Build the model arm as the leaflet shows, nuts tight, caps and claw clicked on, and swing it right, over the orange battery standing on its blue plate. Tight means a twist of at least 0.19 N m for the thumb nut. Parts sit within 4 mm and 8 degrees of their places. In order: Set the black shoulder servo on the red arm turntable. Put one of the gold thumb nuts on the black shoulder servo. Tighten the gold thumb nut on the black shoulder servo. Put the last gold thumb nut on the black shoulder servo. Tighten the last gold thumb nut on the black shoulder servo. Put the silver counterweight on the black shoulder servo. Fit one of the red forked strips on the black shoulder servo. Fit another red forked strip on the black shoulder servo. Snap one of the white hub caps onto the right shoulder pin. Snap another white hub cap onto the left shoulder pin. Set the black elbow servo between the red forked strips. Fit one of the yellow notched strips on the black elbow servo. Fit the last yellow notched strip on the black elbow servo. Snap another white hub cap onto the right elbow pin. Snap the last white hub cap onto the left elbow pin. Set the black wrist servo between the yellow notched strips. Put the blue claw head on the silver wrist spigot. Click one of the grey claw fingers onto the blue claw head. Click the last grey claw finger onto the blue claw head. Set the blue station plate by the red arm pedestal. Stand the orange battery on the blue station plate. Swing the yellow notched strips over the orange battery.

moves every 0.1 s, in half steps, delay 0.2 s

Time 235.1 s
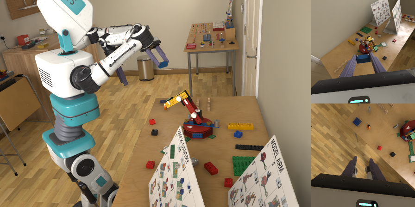C525 R440646636522597510543499410049e479571576 L498623638548564440422500437053e395586696

R501500498 L501500496
hold
L502502501
hold
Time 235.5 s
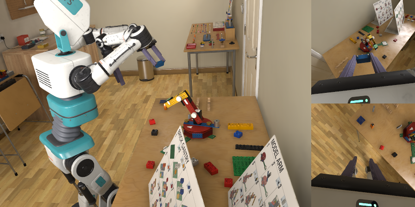C525 R437646637521597511546500411049e478571580 L495623641550564442425500434053e387585695

hold
hold
L493518508
R504502499 L484540518
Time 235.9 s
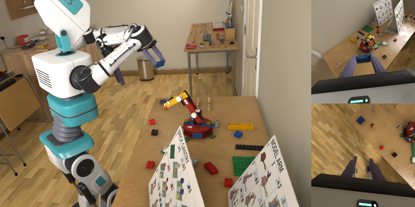C525 R437646637521597511546500411049e478571579 L495624641550564442424500434053e388586695

R520508496500508500500 L474562530
R543516490500516500494 L468576536
R570524484500524500500 L466582538
R592530478500532500500 L466580536e466538529
